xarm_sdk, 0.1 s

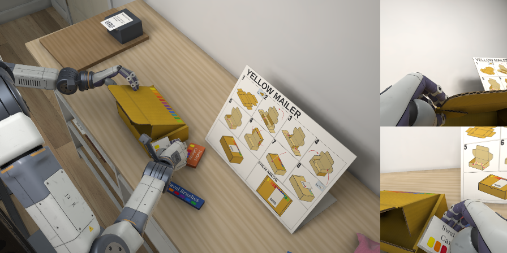R 445 -164 919, 4 72 -69, 100 -6 0, 54, tips 15 11 124, 21 80 125, 4 80 125, -13 80 122, -27 77 109. L 481 64 986, 47 -73 -49, -77 -7 -64, 0, tips 3 -41 122, 23 -49 123, 6 -55 125, -13 -61 122, -27 -52 110. Base. Camera 72 -798 1907, 38 51 -77, 80 -60 0
right.set_servo_cartesian([444.9, -164.2, 919.3, 180.0, -46.4, 86.8])
right.set_gripper_position(474)
right.move_thumb(15.3, 11.2, 124.2)
right.move_index(20.7, 79.5, 125.4)
right.move_middle(3.8, 80.0, 125.0)
right.move_ring(-12.7, 79.6, 121.9)
right.move_little(-27.4, 76.6, 109.1)
left.set_servo_cartesian([480.6, 64.2, 985.9, -127.7, -36.4, -122.3])
left.set_gripper_position(0)
left.move_thumb(3.1, -40.7, 121.5)
left.move_index(22.8, -49.5, 122.9)
left.move_middle(6.3, -55.3, 125.2)
left.move_ring(-12.6, -60.9, 122.1)
left.move_little(-27.2, -52.3, 109.5)
base.move(0.0, 0.0, 0.0)

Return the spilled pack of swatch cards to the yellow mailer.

right.set_servo_cartesian([445.4, -164.1, 919.1, 180.0, -46.4, 86.8])
right.set_gripper_position(341)
right.move_thumb(16.2, 29.9, 122.3)
right.move_index(20.7, 67.5, 123.4)
right.move_middle(3.8, 74.0, 124.0)
right.move_ring(-12.6, 77.2, 121.3)
right.move_little(-27.4, 74.4, 109.1)
left.set_servo_cartesian([481.0, 65.0, 983.3, -128.3, -36.3, -121.9])
left.move_thumb(15.2, -74.4, 103.7)
left.move_index(19.8, -38.8, 117.9)
left.move_middle(5.2, -42.2, 118.3)
left.move_ring(-12.2, -53.6, 119.4)
left.move_little(-27.1, -52.8, 109.5)
base.move(0.0, 0.1, 0.0)
